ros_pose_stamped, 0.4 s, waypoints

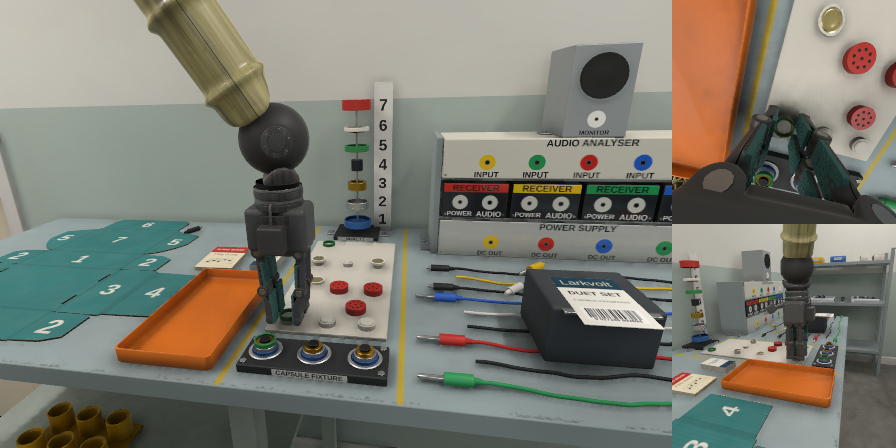R 504 -522 33, -1 -1 -100, -46 -89 1, 24. Base. Camera 5 -450 316, 91 -27 -31, -29 -96 -3
pose: {position: {x: 0.5042, y: -0.5224, z: 0.0334}, orientation: {x: 0.972, y: -0.234, z: -0.002, w: 0.004}}
gripper: {position: 0.0243}
base: {forward: 0.0000, left: 0.0000, turn_left: 0.000}

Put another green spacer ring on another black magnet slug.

pose: {position: {x: 0.5040, y: -0.5232, z: 0.0475}, orientation: {x: 0.972, y: -0.235, z: -0.001, w: 0.005}}
gripper: {position: 0.0231}
base: {forward: 0.0002, left: 0.0000, turn_left: 0.000}
